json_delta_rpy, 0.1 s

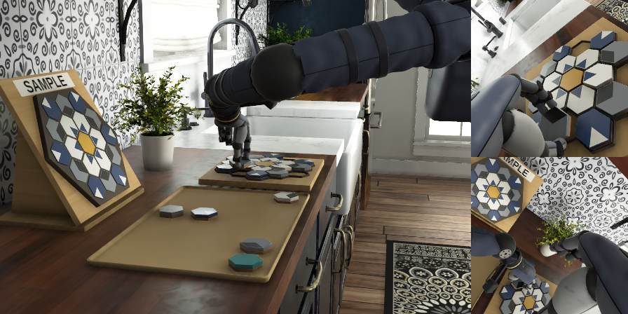R 440 35 1329, 0 0 -100, 100 0 0, 96, tips 15 -12 123, 21 106 124, 4 106 125, -13 107 122, -28 104 102. L 543 -28 972, 1 -17 -99, -11 98 -17, 41, tips 15 -18 124, 24 -75 125, 6 -75 125, -10 -43 56, -22 -42 51. Camera 148 1341 1283, 28 -94 -21, -96 -28 0

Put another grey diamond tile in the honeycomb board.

{"left": {"position": {"x": 0.3, "y": -2.2, "z": -0.6}, "rotation": {"roll": -0.4, "pitch": 0.0, "yaw": -0.9}, "grip": 0.28}}
